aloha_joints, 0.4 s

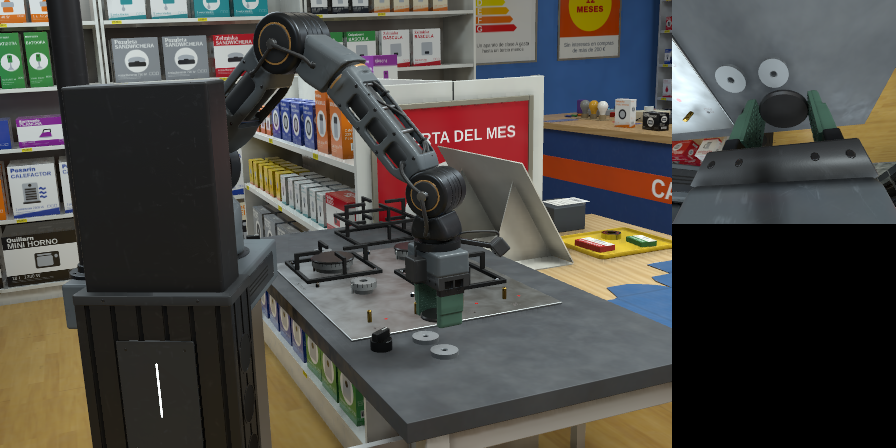R joints 116 41 97 0 42 -57, -155 -435 77, 0 0 -100, -86 -51 0, 54. Torso joints 574. Base. Camera -1248 -454 470, 96 15 -22, 14 -99 -5
[2.029, 0.714, 1.693, 0.001, 0.730, -0.993, 0.58, 0.574, 0.000, 0.000, 0.000]

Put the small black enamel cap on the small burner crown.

[1.851, 0.525, 2.039, 0.004, 0.579, -0.784, 0.46, 0.574, 0.000, 0.000, 0.000]
